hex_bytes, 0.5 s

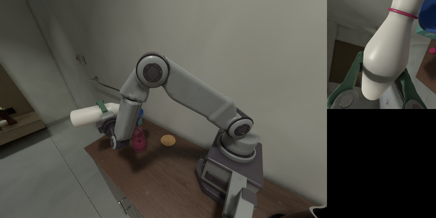R -271 271 414, -62 1 79, 3 100 2, 78. Camera 569, 0 52 85, 100 0 0

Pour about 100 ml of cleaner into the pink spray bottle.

800800800800800800501
